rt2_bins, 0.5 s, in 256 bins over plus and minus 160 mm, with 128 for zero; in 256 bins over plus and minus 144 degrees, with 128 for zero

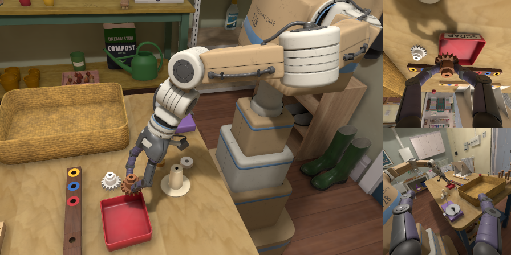R 324 -290 345, 38 92 -7, 86 -38 -33, 126, tips 0 -74 146, 0 74 147. L 555 370 109, 43 8 -90, -19 98 -1, 24, tips 0 20 145, 0 -21 146. Base. Camera 570 816 637, -24 -74 -63, -97 24 8

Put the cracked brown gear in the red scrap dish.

0 128 128 128 128 128 128 0 128 128 128 128 128 128 139 155 107 128 128 130 236 128 128 128 128 128 128 128 128 128
